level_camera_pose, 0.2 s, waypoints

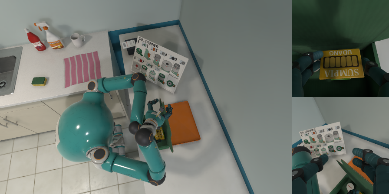R 49 774 358, 36 46 81, 84 22 -50, 48, tips 0 -33 146, 12 32 146, -12 32 147. L 37 1061 292, 56 82 10, 8 7 -99, 76, tips 0 49 145, 12 -42 147, -12 -45 147. Base. Camera 1164, -4 89 46, 100 4 0
R512694340536546581584522450048t500500500i500500500m500500500 L509765323556582510508507401076t500500500i500500500m500500500 B500500500

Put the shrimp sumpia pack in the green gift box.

R512694340536546581584522450049t500499500i500500501m500502500 L509768323556582510508507401061t500497500i500499500m500506500 B500499500
